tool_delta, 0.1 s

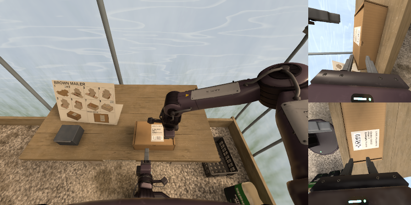R 71 632 321, 0 99 14, 2 -14 99, 39. L -38 700 235, 0 27 96, 0 96 -27, 37. Base. Head 0 49. Camera 1613, 0 76 65, 100 0 0

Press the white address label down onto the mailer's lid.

R441509492501500500511 L453482494490501500513 B500500500
